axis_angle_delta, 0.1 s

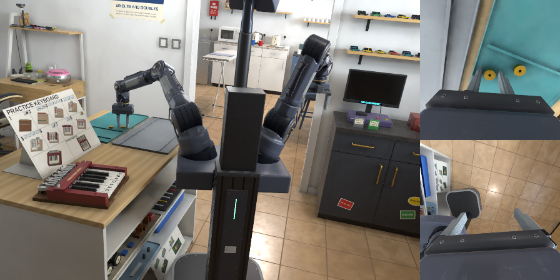R 286 -426 1108, 0 0 -100, 0 -100 0, 110. L 529 549 871, 1 0 -100, 5 100 0, 37. Base. Camera -1402 216 1544, 93 -8 -35, -5 -100 8

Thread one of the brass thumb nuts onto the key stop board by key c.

right position: 0.0 0.0 0.0
left position: 0.0 0.0 0.0; gripper: 0.0
base: 0.0 0.0 0.0
